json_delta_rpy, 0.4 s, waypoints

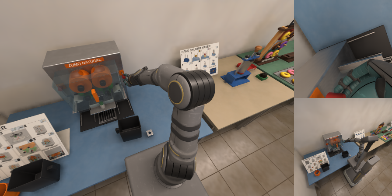R 597 59 303, 94 33 -5, -8 6 -100, 15, tips 13 24 104, 18 50 105, 3 53 106. Base. Camera 11 132 786, 60 -23 -77, -36 -93 0

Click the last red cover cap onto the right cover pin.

{"arm": {"position": {"x": 5.1, "y": 4.5, "z": -4.5}, "rotation": {"roll": -3.3, "pitch": -0.4, "yaw": 3.7}, "grip": 0.00, "thumb": {"thumb_x": -0.4, "thumb_y": 7.0, "thumb_z": -1.8}, "index": {"index_x": -0.2, "index_y": -2.5, "index_z": -0.8}, "middle": {"middle_x": 0.4, "middle_y": -4.7, "middle_z": -2.1}}, "base": {"forward": 0.0, "left": -0.4, "turn_left": 0.0}}
